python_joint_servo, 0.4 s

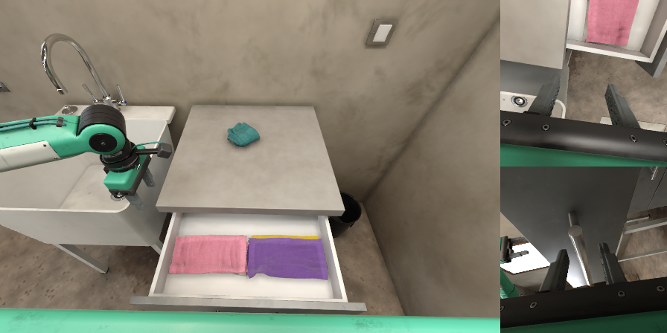R joints 1 40 -101 112 -98 -65 -163, 181 -30 760, 82 57 -10, -9 -4 -100, 40. L joints 92 64 -95 130 88 -87 -26, 435 276 1002, -1 0 -100, -100 1 1, 60. Torso joints 670. Base. Camera 132 2 1458, 66 1 -75, 2 -100 0
right.servo_j([0.019, 0.690, -1.759, 1.951, -1.714, -1.136, -2.839])
right.gripper.move(0.040)
left.servo_j([1.601, 1.124, -1.661, 2.262, 1.543, -1.516, -0.446])
left.gripper.move(0.060)
torso.move(0.670)
base.move(0.000, 0.000, 0.000)

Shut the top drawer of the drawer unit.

right.servo_j([0.019, 0.690, -1.758, 1.954, -1.710, -1.134, -2.842])
right.gripper.move(0.026)
